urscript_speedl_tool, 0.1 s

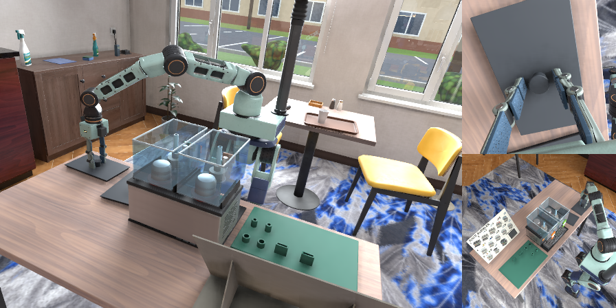R -501 656 1145, 0 100 0, 40 0 92, 48. Base. Camera 691, 5 44 90, 99 -11 0

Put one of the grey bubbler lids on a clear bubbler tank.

speedl(in_tool([0.000, 0.001, -0.003, 0.00, 0.00, 0.04]), a=5)
rq_move(167)
set_base([0.000, 0.000, 0.00])
